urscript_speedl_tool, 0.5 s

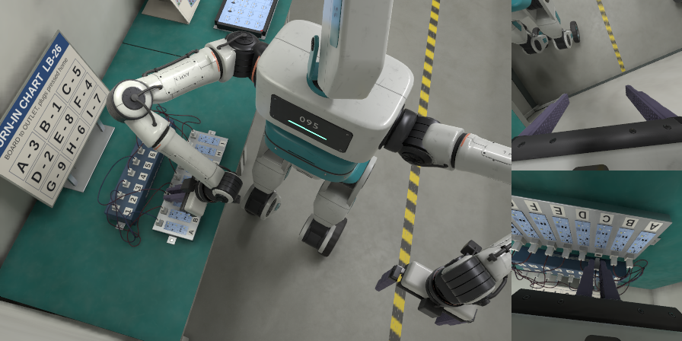R -227 1115 444, -68 71 20, -27 2 -96, 12. L 350 923 123, 0 100 0, 86 0 -51, 128. Base. Camera 1183, 2 91 42, 100 -2 0

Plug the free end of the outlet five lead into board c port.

speedl(in_tool([0.009, 0.002, 0.005, 0.00, 0.00, 0.00]), a=5) # right
rq_move(255) # right
speedl(in_tool([0.000, 0.000, 0.000, 0.00, 0.00, 0.00]), a=5) # left
rq_move(0) # left
set_base([0.000, 0.000, 0.000])
